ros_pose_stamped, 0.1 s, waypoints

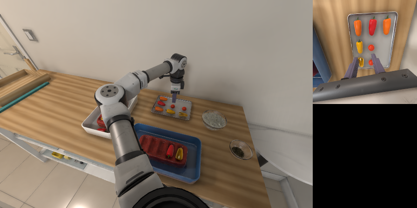R 823 74 82, -1 -1 -100, 99 15 -1, 39. Base. Head 16 43. Camera 250 22 561, 71 20 -68, 27 -96 0
pose: {position: {x: 0.8232, y: 0.0744, z: 0.0819}, orientation: {x: -0.651, y: -0.759, z: 0.005, w: 0.002}}
gripper: {position: 0.0386}
base: {forward: 0.0000, left: 0.0000, turn_left: 0.000}
head: {pan: 0.273, tilt: 0.749}

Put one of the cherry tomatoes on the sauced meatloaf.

pose: {position: {x: 0.8499, y: 0.0789, z: 0.0559}, orientation: {x: -0.717, y: -0.697, z: 0.002, w: -0.001}}
base: {forward: 0.0000, left: -0.0001, turn_left: 0.000}
head: {pan: 0.272, tilt: 0.749}
